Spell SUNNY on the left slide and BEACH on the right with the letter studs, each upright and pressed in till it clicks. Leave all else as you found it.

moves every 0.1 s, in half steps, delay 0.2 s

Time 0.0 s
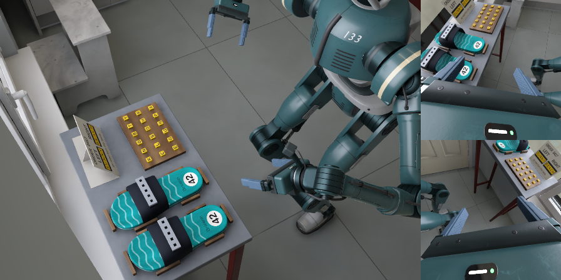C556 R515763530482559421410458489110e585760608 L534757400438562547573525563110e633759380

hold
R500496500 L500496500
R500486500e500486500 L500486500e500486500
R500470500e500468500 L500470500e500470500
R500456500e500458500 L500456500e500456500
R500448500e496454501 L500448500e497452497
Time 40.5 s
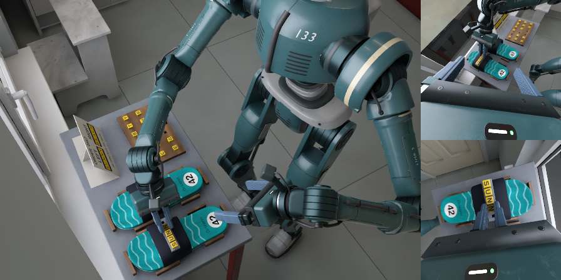C556 R474776367522588457411500454014e476732464 L514725364430562536562526575110e616728356

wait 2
R502524496e513510498
R501516498
R500506500
R499496502
R499494502
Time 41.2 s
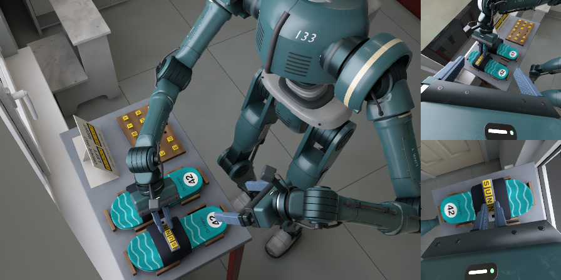C556 R474776367522588458411500454014e477733464 L514726363431562536561525575110e616728356

hold
hold
R499494502500500500513
hold
hold
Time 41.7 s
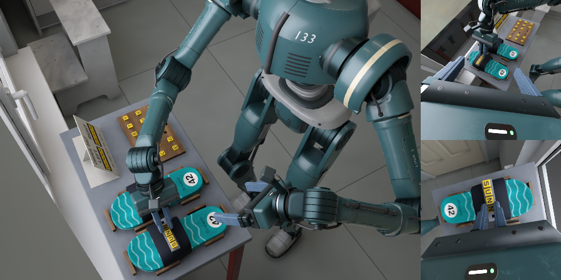C556 R474776367522588458411500454014e477733464 L513725363431562536562525575110e616728356

hold
R499490502
R498468504
R491458525
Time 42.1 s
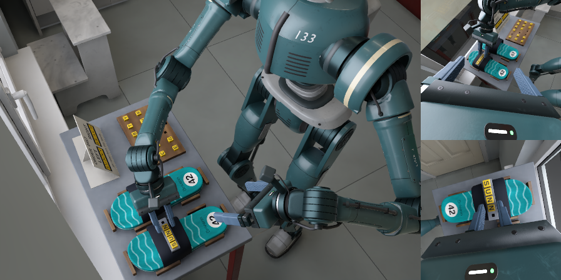C556 R474775368522588458411500454027e476733464 L513726363431562536562525575110e616728356

R480466557
R468482587
R463492601e471526589
R461500604e477526595
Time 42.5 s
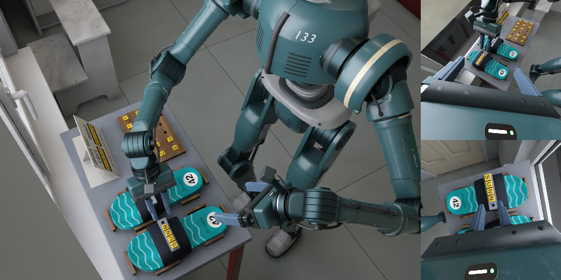C556 R470767378522588458411500454027e471734474 L513726363431562536562525575110e616728356

R463502605499498497500e481520597
R461502604e483512598
R460502606e487504598
R460502606e491500598
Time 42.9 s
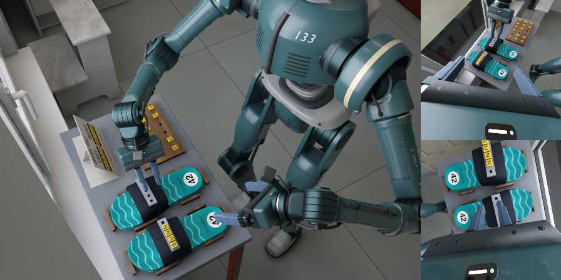C556 R461767400523587457411500454027e466739494 L513726363431562536562525575110e616728356

R461502604
R461502604499500497500
R460502606
R460506606498498499500
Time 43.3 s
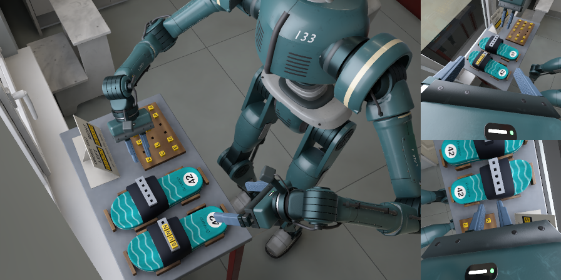C556 R453767422523587456411500454027e465738514 L513726363431562536562525575110e616728356

R462508602e511478588
R462510602e515476581
R462514602
R460522601499500497500
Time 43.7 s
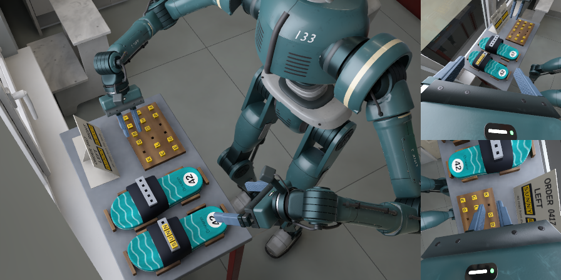C556 R445768444524586456412500453027e467733533 L513726363431562536562525575110e616728356

R462536598
R468550583
R476564564
R486564542
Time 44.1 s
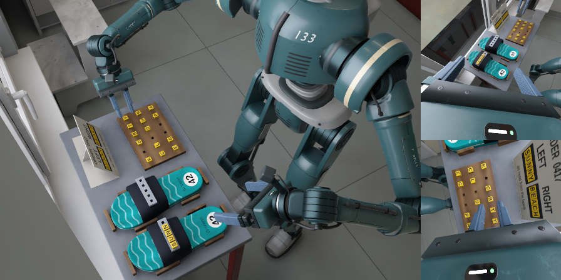C556 R437775463524586455412500453027e471727547 L513725363431562536562525575110e616728356

R493554521500498500500
R498534508
hold
R500502500
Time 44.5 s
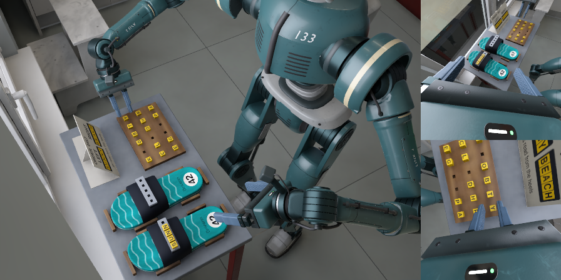C556 R435786469525586455412500452027e473728548 L513726363431562536562525575110e616728356

hold
hold
R499510497
R499520497502500501500
R499524497
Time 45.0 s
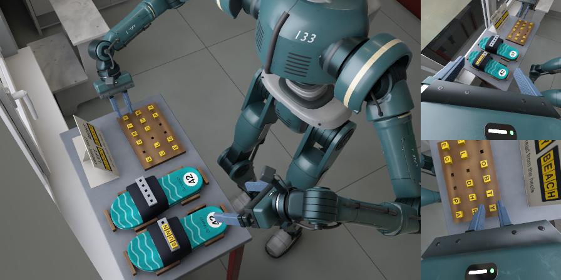C556 R435787469525586455412500452027e473729547 L513726363431562536562525575110e616728356

R498520499
hold
R500504500
hold
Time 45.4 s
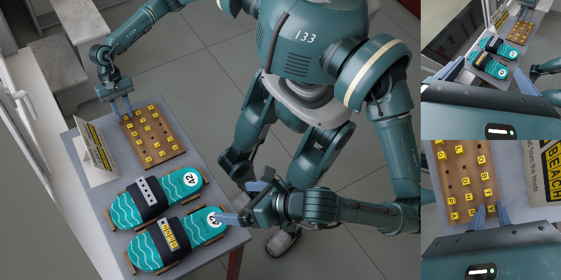C556 R435791469524586456412500452027e473731546 L513726363431562536562525575110e616728356

R500500500500500500473
hold
hold
hold
hold
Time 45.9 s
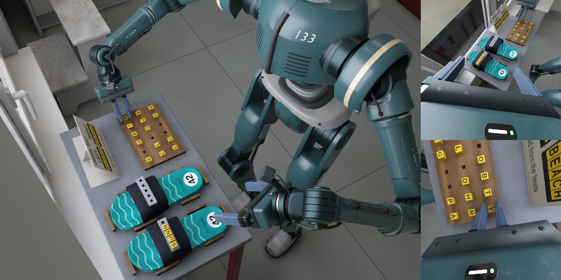C556 R435791469524586456412500452015e473731546 L513726363431562536562525575110e616728356

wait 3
R500482500e503500504
R503462495
R510446474
R519436449
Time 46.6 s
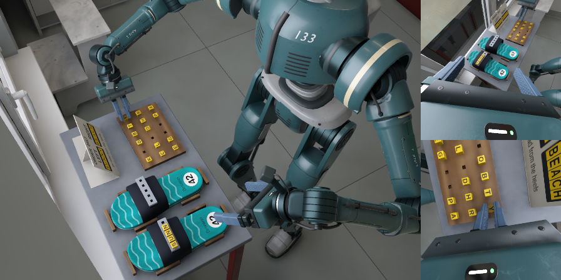C556 R435789469524586456412500453014e473730547 L513726363431562536562525575110e616728356

R526436428
R530440416500502500500
R535454407
R536466401
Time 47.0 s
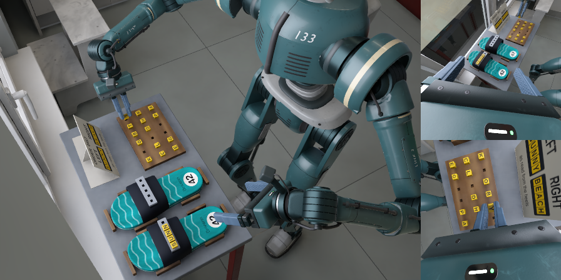C556 R439776457524586456412500452014e469730541 L513726363431562536562525575110e616728356

R538476398
R537482395499502502500
R537490395e496528413
R537494395e500524409
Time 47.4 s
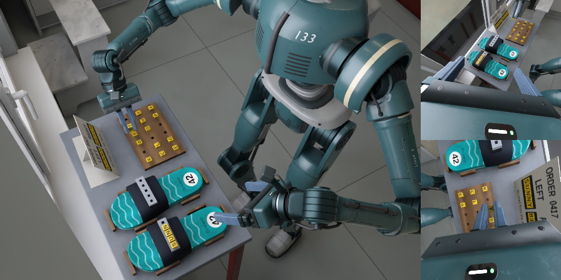C556 R447769437524586456412501453014e465735525 L513726363431562536562525575110e616728356

R539496396e503518408
R539498396499502502500
R539500396
R536500397
